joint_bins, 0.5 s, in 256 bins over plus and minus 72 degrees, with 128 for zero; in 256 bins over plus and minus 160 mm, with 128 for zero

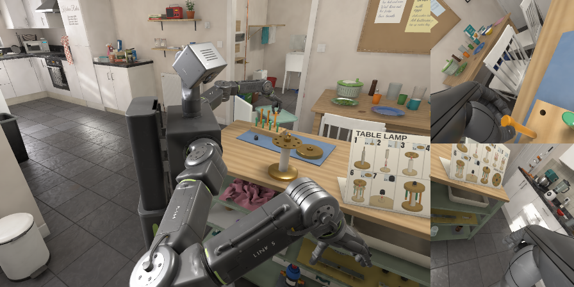R joints -64 61 92 126 90 -81 7, 313 -473 1024, 0 0 -100, 100 0 0, 81, tips 13 -10 103, 18 89 104, 3 90 105, -11 90 102, -24 88 86. L joints 104 61 -112 47 102 -51 -1, 613 579 965, 0 0 -100, -97 -24 0, 12, tips 13 -26 104, 20 -51 105, 5 -50 106, -9 -34 54, -18 -33 49. Torso joints 658. Base. Camera 10 -772 1476, 14 88 -45, 99 -16 -1

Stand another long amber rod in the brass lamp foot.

128 128 128 128 128 128 128 255 128 128 128 128 128 128 128 128 128 128 128 128 128 128 128 143 128 128 131 125 114 128 0 128 128 128 128 129 128 128 130 127 128 128 127 128 128 127 128 128 128 128
